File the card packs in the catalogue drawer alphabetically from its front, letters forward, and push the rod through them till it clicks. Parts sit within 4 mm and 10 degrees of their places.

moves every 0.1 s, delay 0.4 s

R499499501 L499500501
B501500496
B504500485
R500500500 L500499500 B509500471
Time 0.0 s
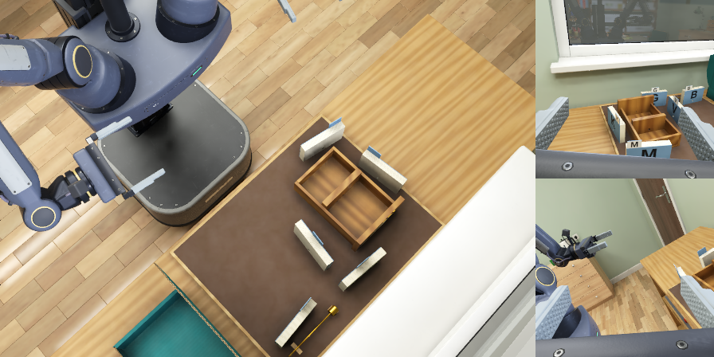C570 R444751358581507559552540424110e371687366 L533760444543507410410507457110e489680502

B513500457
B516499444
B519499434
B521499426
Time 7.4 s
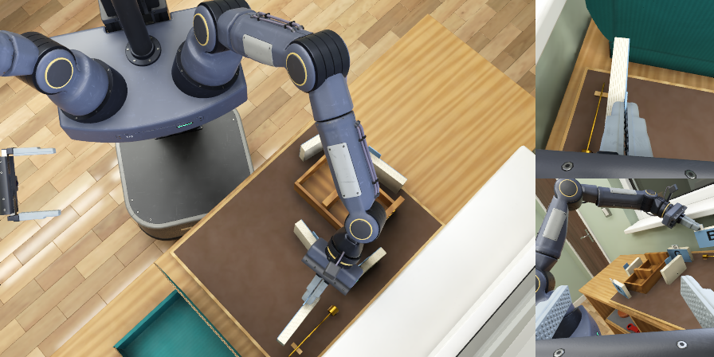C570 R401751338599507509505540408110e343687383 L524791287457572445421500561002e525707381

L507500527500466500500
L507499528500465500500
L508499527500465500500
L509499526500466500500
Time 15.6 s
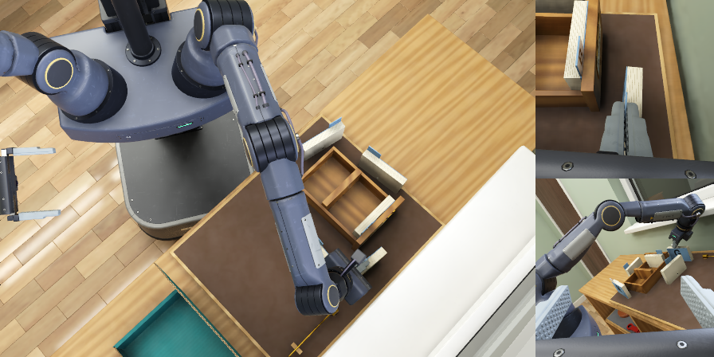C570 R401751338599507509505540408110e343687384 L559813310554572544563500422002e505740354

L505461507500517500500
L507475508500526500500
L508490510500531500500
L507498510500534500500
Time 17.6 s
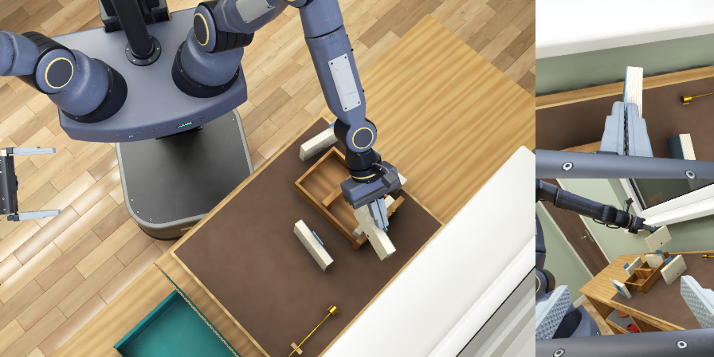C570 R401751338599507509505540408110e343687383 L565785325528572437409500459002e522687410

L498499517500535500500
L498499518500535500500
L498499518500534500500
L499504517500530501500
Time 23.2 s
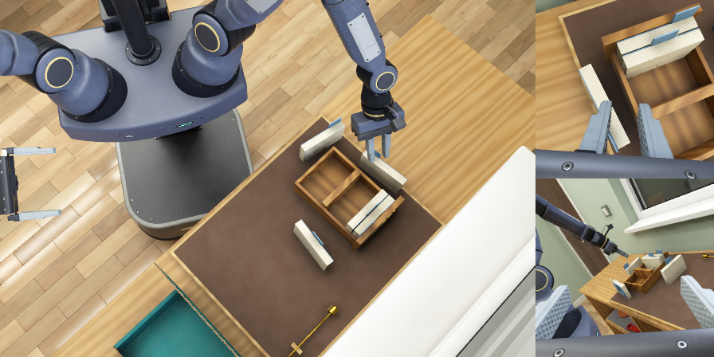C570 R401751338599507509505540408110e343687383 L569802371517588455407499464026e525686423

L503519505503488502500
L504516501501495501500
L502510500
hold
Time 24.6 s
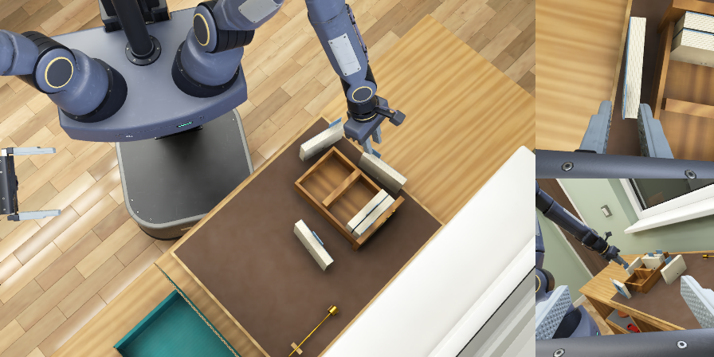C570 R401751338599507509505540408110e343687383 L569810380528593475435500424026e521686412

hold
hold
hold
hold
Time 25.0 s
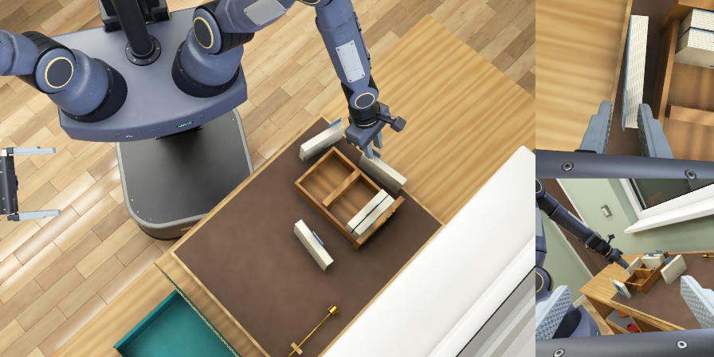C570 R401751338599507509505540408110e343687383 L570815379528593476435500424026e526689411

hold
hold
L500495501
L500488501
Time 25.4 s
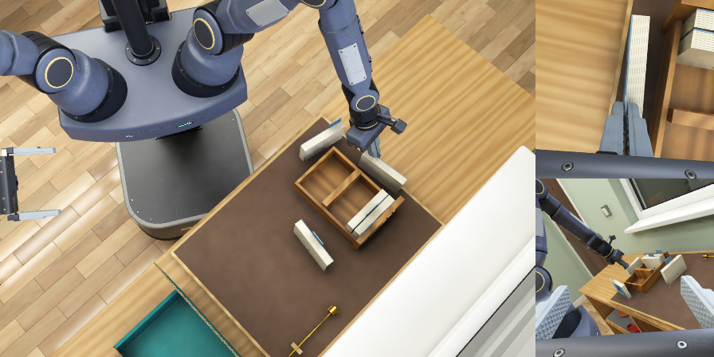C570 R401751338599507509505540408110e343687383 L571816379528593476435500424002e527690411

L499477500
L499467500e470483501
L500456500e464479508
L500451501
L500451497500505500500
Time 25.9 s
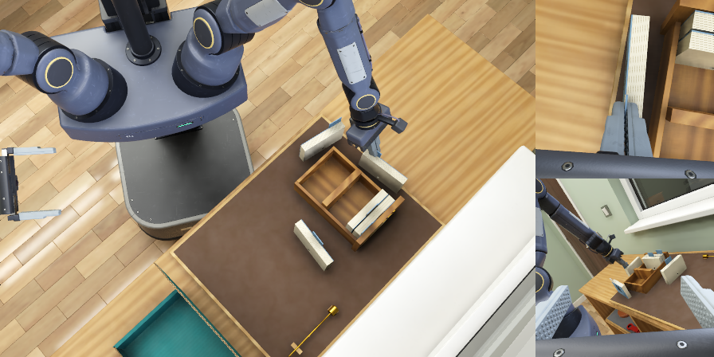C570 R401751338599507509505540408110e343687383 L571814379528593476435500424001e525689410

L500456493500512500500
L500471488500522500500
L499488484499529500500
L500498482499532500500
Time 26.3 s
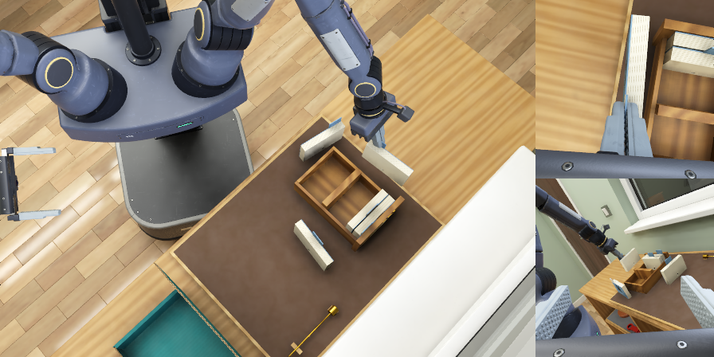C570 R401751338599507509505540408110e343687383 L571798378528593476435500424001e511681413

L500499481499533499500
L498499481499533499500
L498499482499534500500
L498499483500534500500
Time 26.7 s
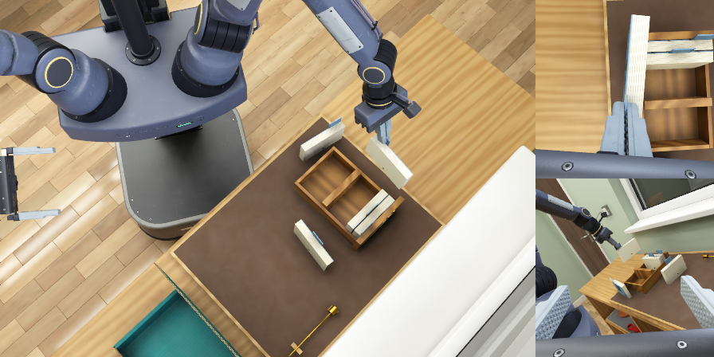C570 R401751338599507509505540408110e343687383 L570786374520593469416500445001e508678421

L498500483500533500500
L498499483499533500500
L498499484499533500500
L498499484499533499500
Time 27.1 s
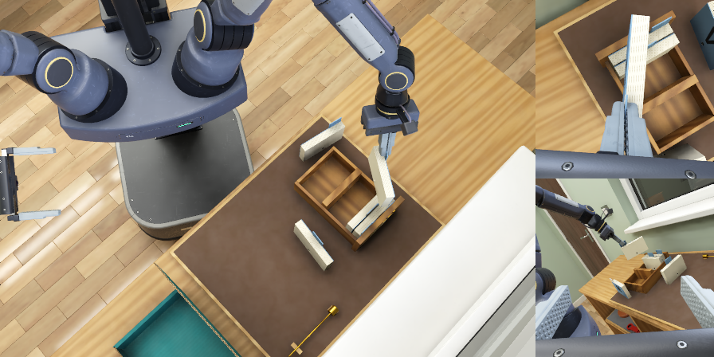C570 R401751338599507509505540408110e343687383 L570786366503593463400500490001e515682417

L499500485499532499500
L499507488499526500500
L499514492500519500500
L499516496500510500500
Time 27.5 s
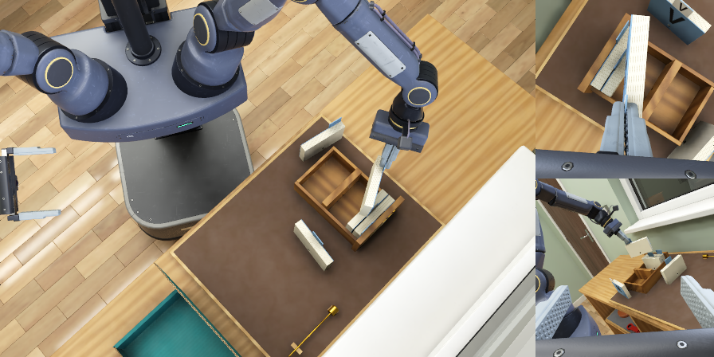C570 R401751338599507509505540408110e343687383 L569786358485593465407499537001e521687409

L500512499
L500507501
hold
hold
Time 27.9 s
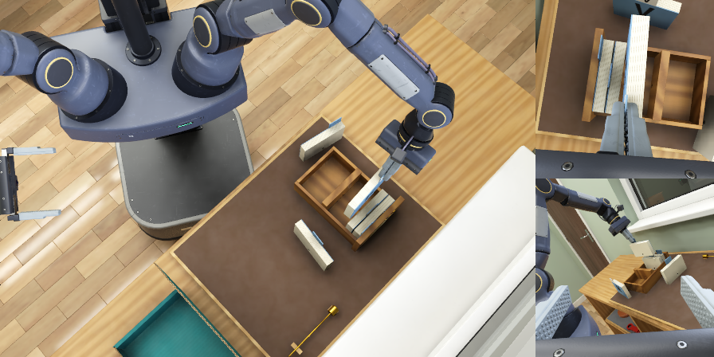C570 R401751338599507509505540408110e343687383 L569789353474593473428500569001e526693402

hold
hold
L499503501500501500500
L498509501
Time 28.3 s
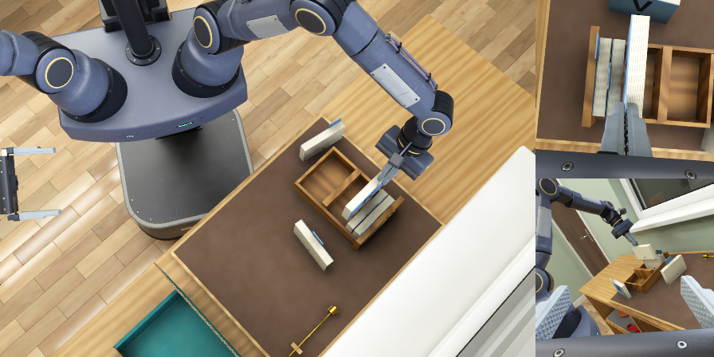C570 R401751338599507509505540408110e343687383 L569793352473593474430500571001e528695401

L499516501
L499520501
L500521501
L500521501
L500521501
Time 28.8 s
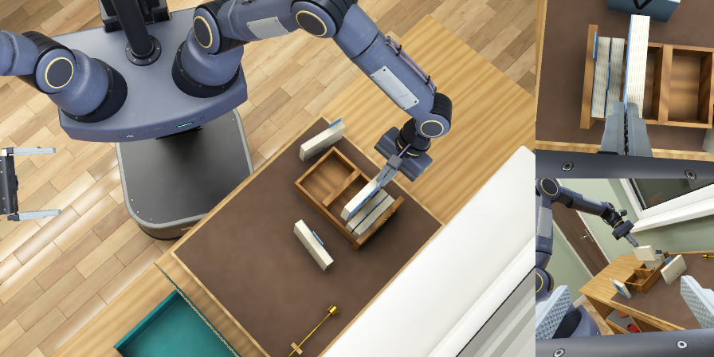C570 R401751338599507509505540408110e343687383 L569795352473593474431500572001e528696400

L499521501
L499519500
L500516499
L501512499
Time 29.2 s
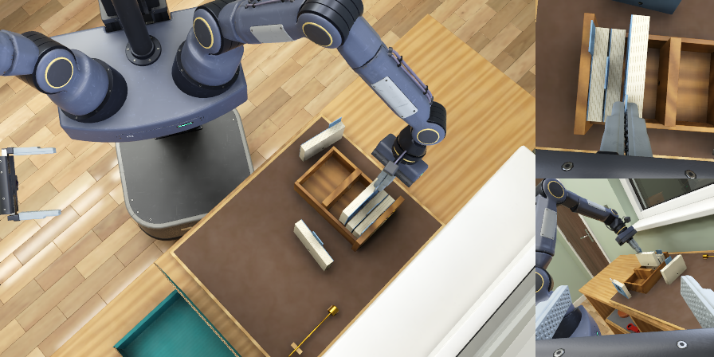C570 R401751338599507509505540408110e343687383 L569805352473593474431500572001e531700397

L501509500
hold
hold
hold
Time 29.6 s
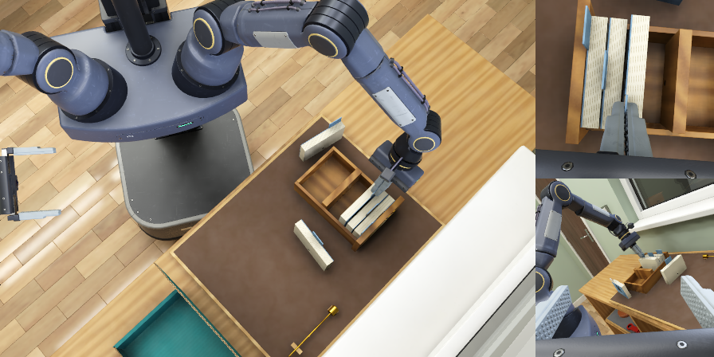C570 R401751338599507509505540408110e343687383 L569813352473593474431500572001e534704395

hold
hold
L499499500
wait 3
L500499501500500500511
hold
hold
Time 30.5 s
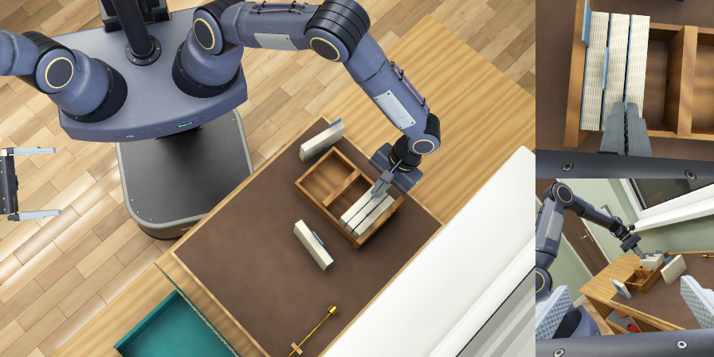C570 R401751338599507509505540408110e343687383 L569814352473593474431500572001e535706394

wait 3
L500497501
L501492502
L504483505500501500500
L507473509
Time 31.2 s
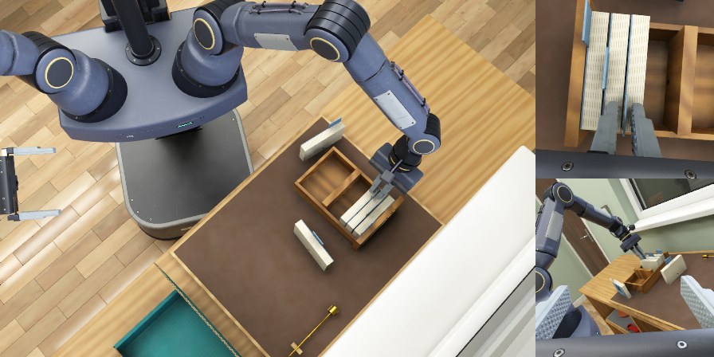C570 R401751338599507509505540408110e343687383 L569814352473593474431500572012e535706394

L504471513499508501514
L496479516499520501500
L489488517499530501500
L485496516499533502500
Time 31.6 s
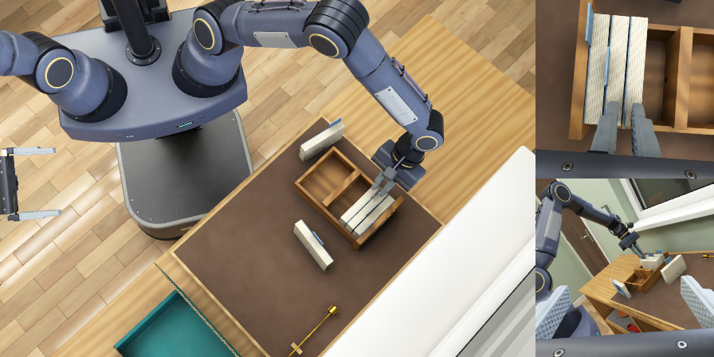C570 R401751338599507509505540408110e343687383 L570810353473593474431500573012e534704395

L485498516500534502500
L485499517500534502500
L485499517500535502500
L485500518500535502500
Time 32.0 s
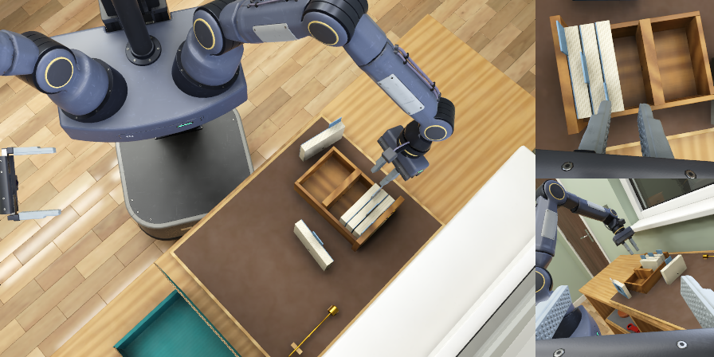C570 R401751338599507509505540408110e343687383 L568802359465592483456500590026e534701399

L485500517500535502500
L486499517500534502500
L486498517501535502500
L487499517501534501500
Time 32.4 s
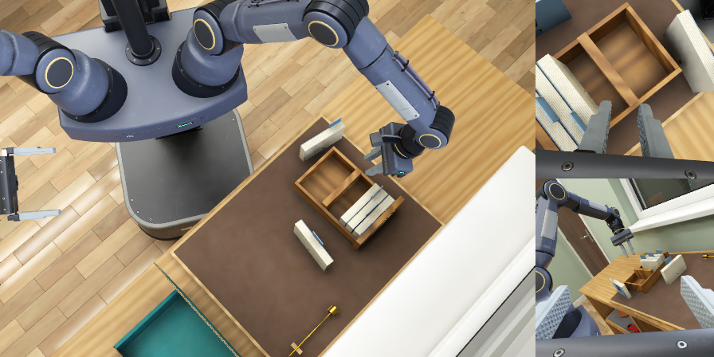C570 R401751338599507509505540408110e343687383 L562802366459591502505500600026e534702398

L488499517501535501500
L489499517501534501500
L489498516502535501500
L489498516502535501500
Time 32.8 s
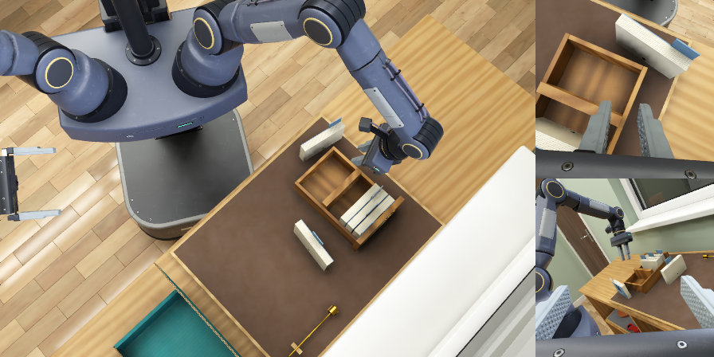C570 R401751338599507509505540408110e343687383 L557802372462590523552500586026e532700398

L489499516502535501500
L489499515502534501500
L490499514502534500500
L491499514501534500500
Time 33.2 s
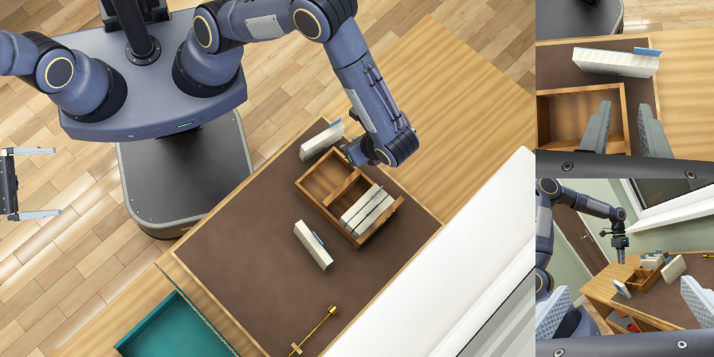C570 R401751338599507509505540408110e343687383 L552802379477589540587500550026e528697398

L491499514501534500500
L490499514502534500500
L490499512502534499500
L490499512502534499500
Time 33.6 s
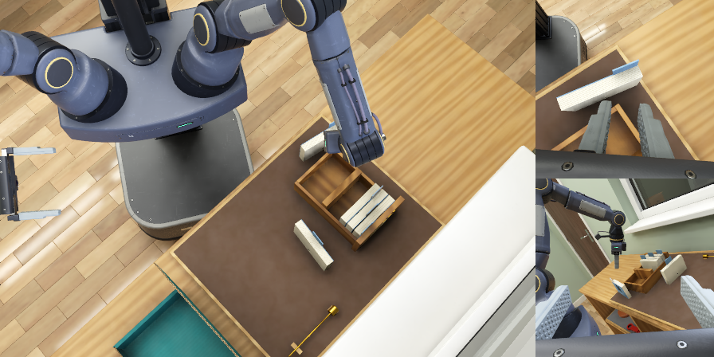C570 R401751338599507509505540408110e343687383 L548802385499587549600500502026e523692400

L490499512501535499500
L490499511501534499500
L494504511501530499500
L502514511501521499500
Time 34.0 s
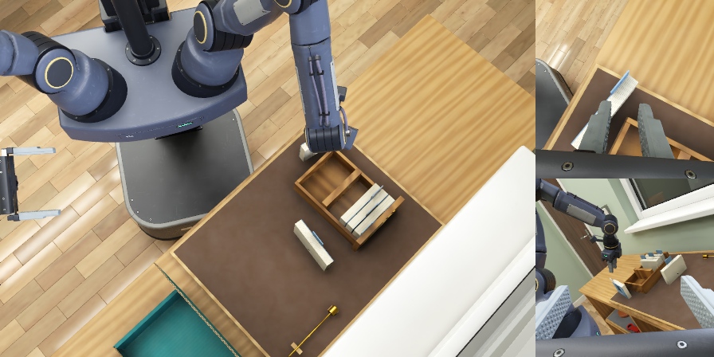C570 R401751338599507509505540408110e343687383 L544802390523586545589500454026e518687405

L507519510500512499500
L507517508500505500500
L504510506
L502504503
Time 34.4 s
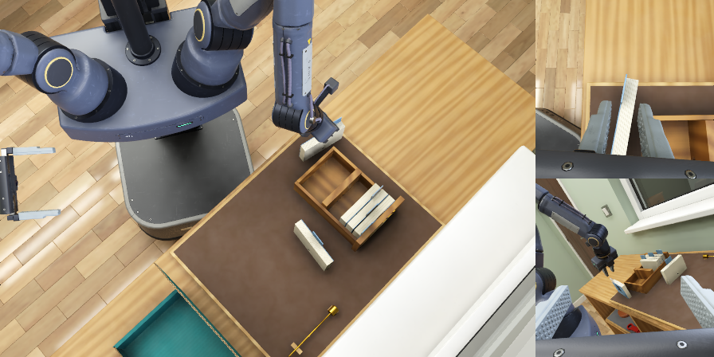C570 R401751338599507509505540408110e343687383 L541803394542585532560500420026e514683411

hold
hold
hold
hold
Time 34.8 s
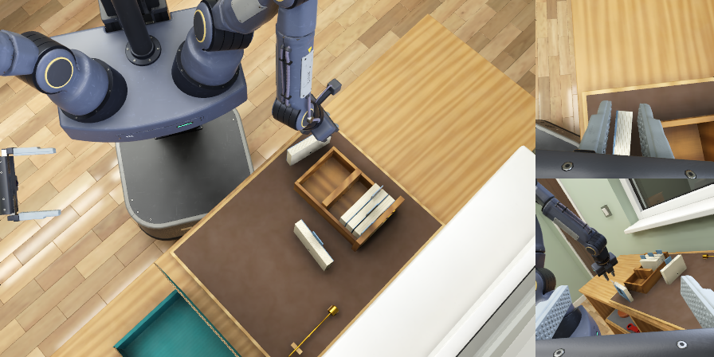C570 R401751338599507509505540408110e343687383 L543809397544585529554500416026e516685407

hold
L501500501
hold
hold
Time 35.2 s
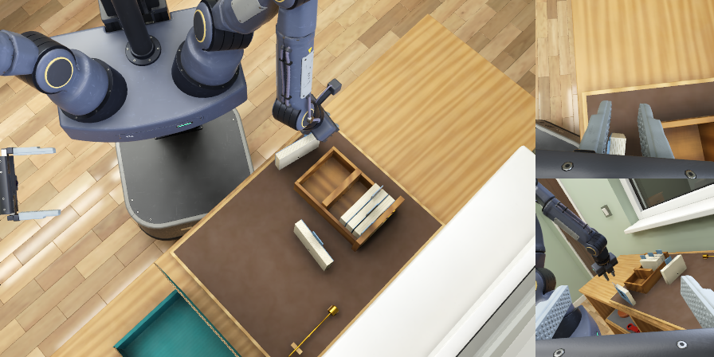C570 R401751338599507509505540408110e343687383 L543809397544585529554500416026e516685406

hold
L497498499
L492496497
L484493494
L477491492500501500500
L469488488
L466489487500501500500
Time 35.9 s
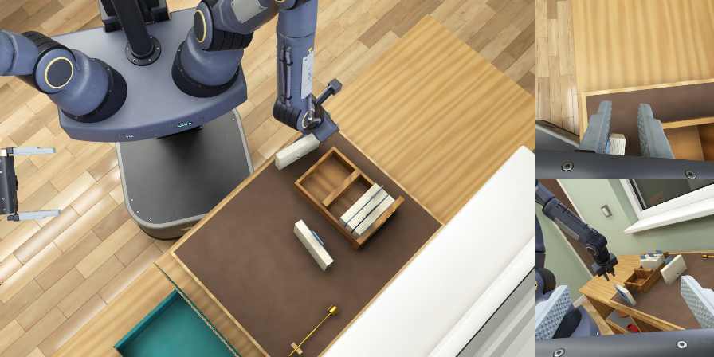C570 R401751338599507509505540408110e343687383 L543809397544585529554500416026e516685406

L474499491
L486511497
L497514501
L502510503
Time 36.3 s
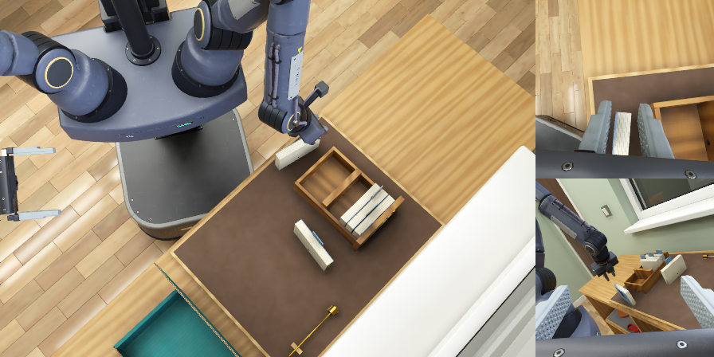C570 R401751338599507509505540408110e343687383 L534805393545585528554500416026e513684407

L503505503
hold
hold
hold
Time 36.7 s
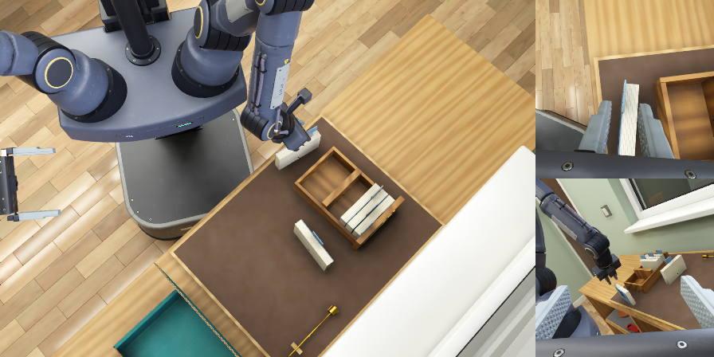C570 R401751338599507509505540408110e343687383 L527808390545585528553500415026e511685401

L502503502
L504507504500501500500
L506512505
L507514506
L507513505
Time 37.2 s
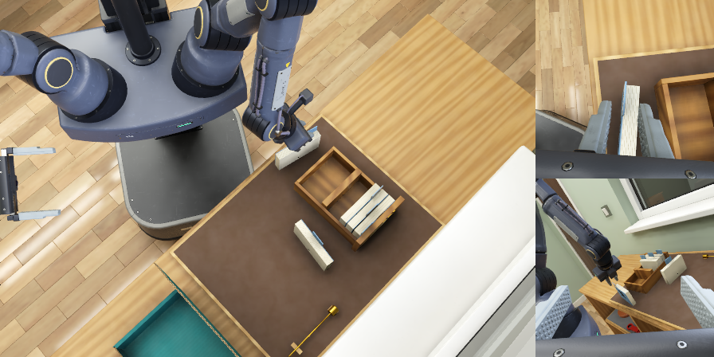C570 R401751338599507509505540408110e343687383 L528809391545585528553500415026e512686400

L506509505500500500474
L503504503
hold
hold
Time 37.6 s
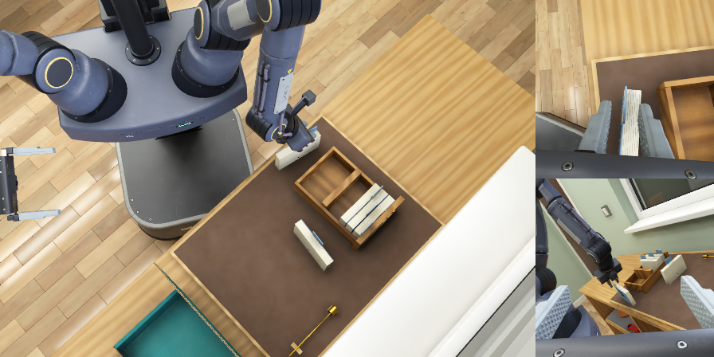C570 R401751338599507509505540408110e343687383 L530813392545585528552500415026e513688396

hold
hold
hold
L500495501
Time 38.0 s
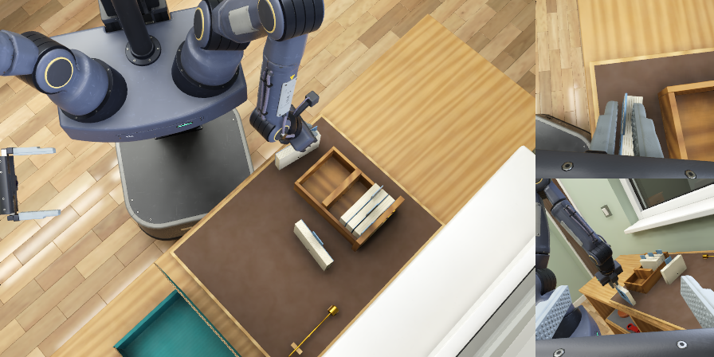C570 R401751338599507509505540408110e343687383 L532816393545585528552501415007e514690394

L500489501
L500478501
L500467500
L500456500
L500450501499499500500
